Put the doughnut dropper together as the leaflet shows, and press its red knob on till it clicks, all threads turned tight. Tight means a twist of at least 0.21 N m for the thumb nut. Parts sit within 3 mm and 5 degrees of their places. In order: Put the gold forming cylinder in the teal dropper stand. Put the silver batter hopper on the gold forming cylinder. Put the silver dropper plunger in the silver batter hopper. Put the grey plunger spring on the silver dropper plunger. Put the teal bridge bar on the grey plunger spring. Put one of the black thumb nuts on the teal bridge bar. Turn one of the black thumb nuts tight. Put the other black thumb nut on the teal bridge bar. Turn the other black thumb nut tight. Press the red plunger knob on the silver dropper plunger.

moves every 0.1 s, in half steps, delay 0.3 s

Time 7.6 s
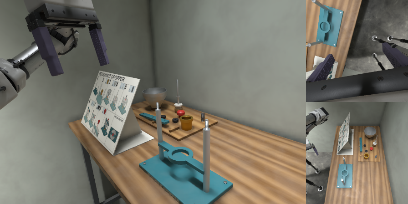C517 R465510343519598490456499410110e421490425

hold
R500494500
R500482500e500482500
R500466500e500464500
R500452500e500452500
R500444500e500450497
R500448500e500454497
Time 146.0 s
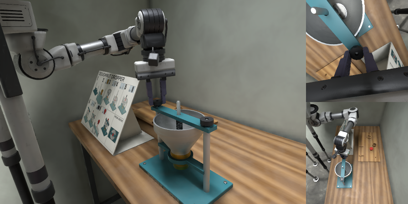C517 R498547392500600501401501489028e465498475

R499500495499608502500e500492500
R499500495499610502500
R498500496499610502500
R498500496499610502500
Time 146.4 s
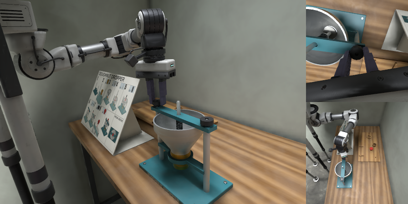C517 R498547392501600501422500563028e465502475

R495500497499610502500e501504498
R495500497499610502500e496482502
R497500498499608502500
R496500500500608500500
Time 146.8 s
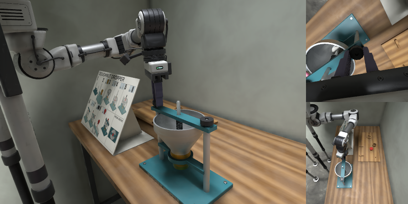C517 R498547391501600500491500600028e465502475

R496500500502594501500
R497500501502554501500
hold
hold
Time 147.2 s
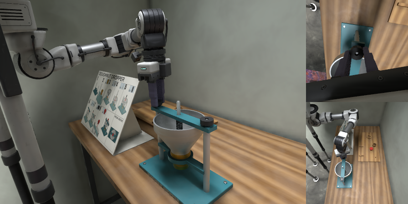C517 R498547391501600500563499577028e465501475

R500500500500500500500
hold
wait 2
R500500500500500500512
hold
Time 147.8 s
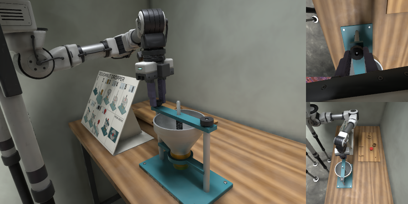C517 R498547391501600500574499567028e466502475

hold
hold
hold
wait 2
R499500502500470500500
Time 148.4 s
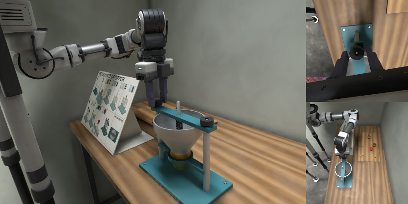C517 R498547391501600500574499567040e466502475

R497500501500428500500
R497500501500400500500
R500500500499392502500
R502500501499392502500
R500500500500392500500
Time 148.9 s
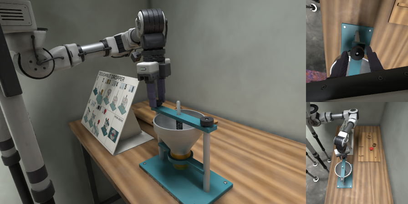C517 R498547391501600500548500588040e465501475

R500500500502390501500
R501500498500390500500
R501500498500390500500e496486502
R498500499500392500500
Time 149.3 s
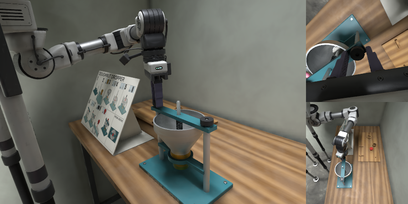C517 R498547391501600500472500596040e464496475

R500500500499392502500
R500498500500390500500
R500500500500390500500
R498500499500392500500
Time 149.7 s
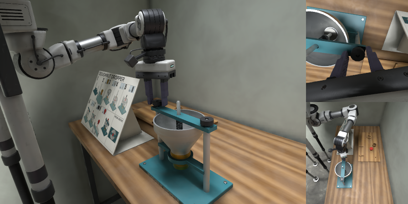C517 R498547391500600501412500547040e464492475

R500500500500392500500
R500500500500390500500
R500500500500390500500
R500500500500392500500
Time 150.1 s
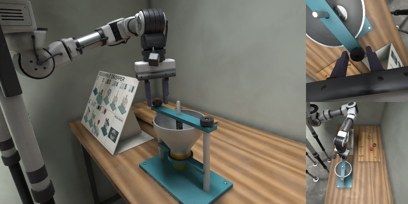C517 R498547391500600500405500470040e463486474

R500500500500392500500e499498502
R500498500500390500500e501508503
R500500500500390500500e500500500
R500500500500392500500e502506501
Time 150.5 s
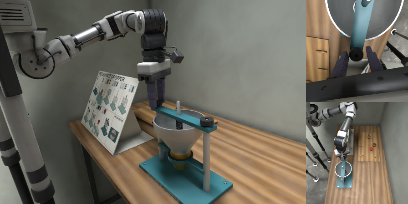C517 R498547391500600501455501411040e461480473

R501500498500392500500
R500502500500390500500e497490498
R500500500500390500500e502508501
R500498500500392500500
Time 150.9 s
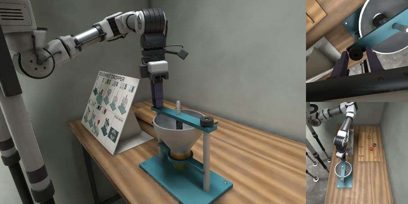C517 R498547391500600500531500405040e461481473

R500500500500392500500
R500500500502390501500e494470491
R500500500500418500500
R500500500500462500500
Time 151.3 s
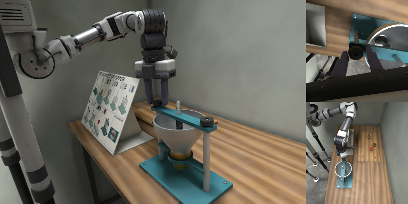C517 R498547391501600500590499456040e461480473

hold
hold
R500500500500500500460
hold
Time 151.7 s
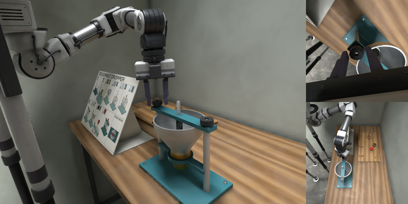C517 R498547391501600500600499501040e460476472

hold
hold
hold
R500500500500528500500
R500500500500570500500
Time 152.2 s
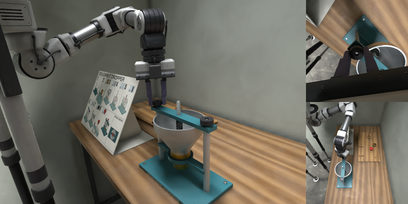C517 R498547391501600500600499502029e460476472

R500500500500598500500
R502500501500606500500
R503500499500608500500
R503500499500610500500
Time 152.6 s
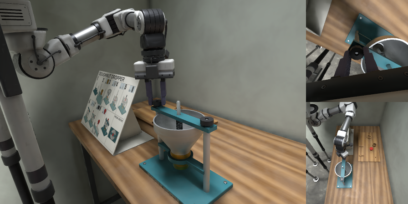C517 R498547391500600500595500470029e460478473

R504500500500610500500e510534503
R505500499498608499500
R505500499498608499500
R507500497498608499500
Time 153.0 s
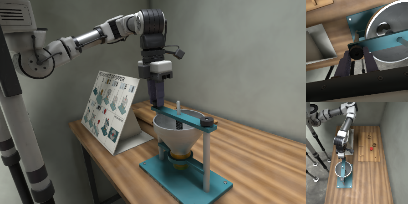C517 R497547391500600500546500411029e462484474

R507500497498610499500
R507500497498610499500
R505500496497608498500e506532501
R506500494497608498500
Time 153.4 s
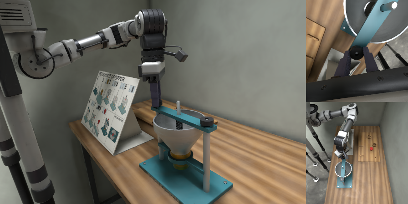C517 R497547391500600501469501405029e463490475

R506500494498610499500
R504500493498610499500
R504500493497608501500
R502500492497608501500
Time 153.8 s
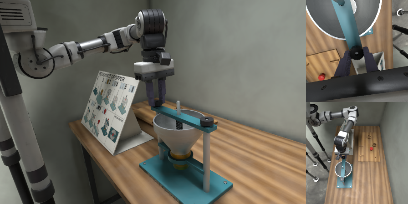C517 R498547392500600501411501455029e464496475

R501500494497608501500e504528500
R501500494497610501500
R500500493497610501500
R500500493497610501500e497484501
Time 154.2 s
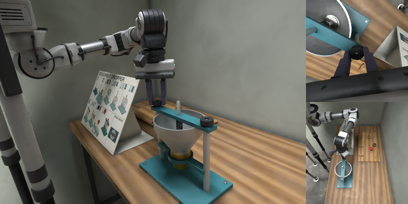C517 R498547392500600501405500532029e465499475

R499500495497610501500
R499500495497608501500
R498500496499608502500
R498500496499610502500
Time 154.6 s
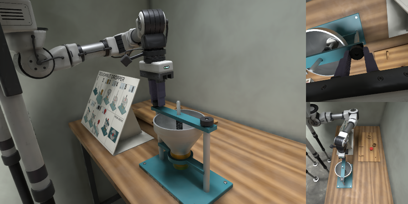C517 R498547391501600501456500590029e465501475

R498500496498610499500e499500502
R497500498498608499500e495484504
R498500499499582502500
R498500499499540502500
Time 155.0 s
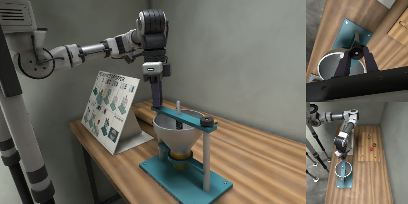C517 R498547391501600501533499594029e466502474

hold
hold
R498500499500500500511
hold
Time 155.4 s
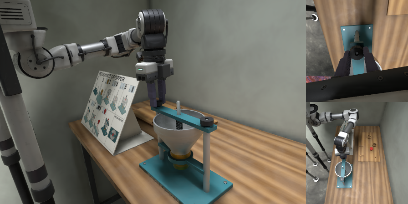C517 R498547391501600500572500569029e465501475

hold
hold
R502500501500490500500
R502500501500452500500
R500500500499412502500
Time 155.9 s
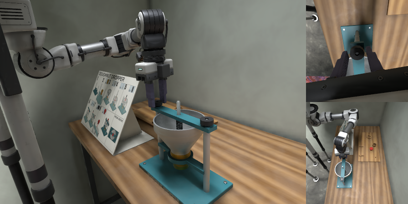C517 R498547391501600500572499569040e465501475

R500500500499394502500
R500500500500392500500
R500498500502392501500
R500498500500392500500
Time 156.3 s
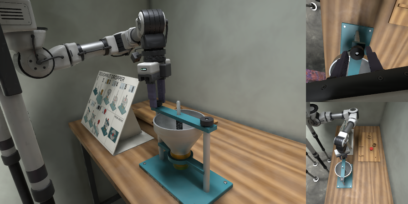C517 R498547391500600500546500589040e465499475

R500500500500392500500
R500500500500390500500
R501500498499390502500
R500500500499392502500
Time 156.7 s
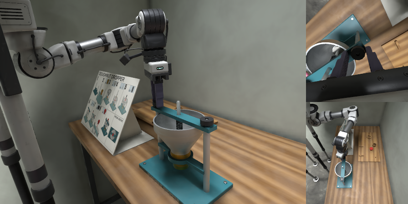C517 R498547391500600500470500595040e464494475

R500500500500392500500
R498500499500392500500
R498500499500392500500
R500500500500392500500
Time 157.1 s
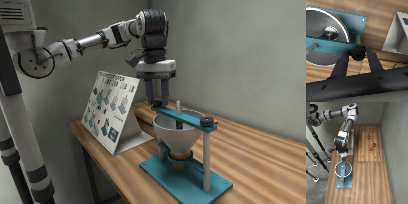C517 R498547391500600500411500545040e463489474

R500500500500392500500
R500500500500392500500e494480494
R500500500500392500500e500504500
R500500500500390500500
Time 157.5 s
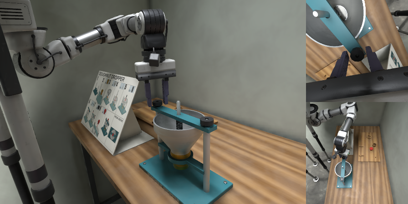C517 R498547391500600500405500469040e462483474

R500500500500390500500e502504501
R500498500500392500500e502508501
R501500498500392500500
R500500500500392500500e500500500
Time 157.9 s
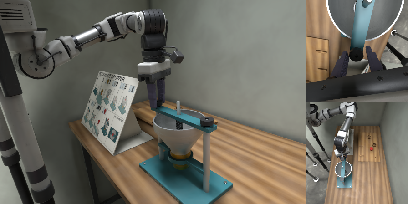C517 R498547391500600500456500410040e461480473

R500500500500392500500e502504501
R500500500499392502500
R500500500499390502500e500502500
R500500500500390500500e502508501
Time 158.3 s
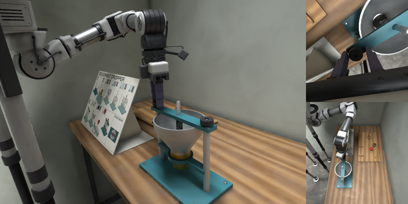C517 R498547391501600500532500405040e461481473

R500500500502392501500
R500500500502402501500
R500500500500440500500
R500500500500478500500
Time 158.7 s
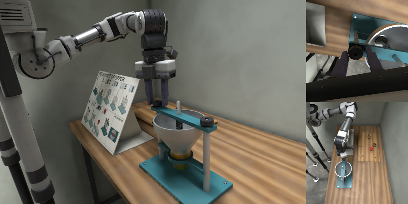C517 R498547391500600500590500457040e461481473

hold
R500500500
R500500500500500500460
hold
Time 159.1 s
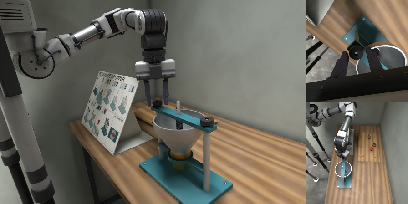C517 R498547391500600500600500502040e460477472

R500500500
hold
hold
hold
R502500501500510500500
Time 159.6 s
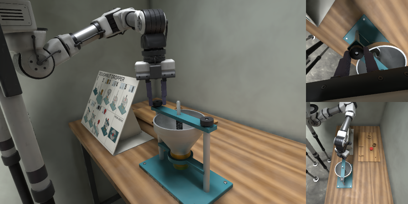C517 R498547391500600500600500502029e460477472

R502500501498548499500
R502500501498586499500e506530509
R503500499498606499500
R504500500499608497500
R504500500499608497500
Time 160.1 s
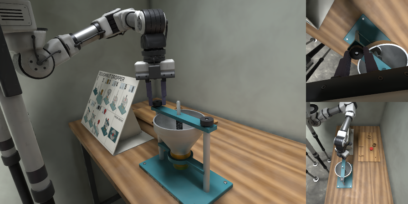C517 R498547391500600500599500488029e460478473

R504500500499608497500e509536505
R507500500499610497500
R507500500498610499500
R508500498498610499500
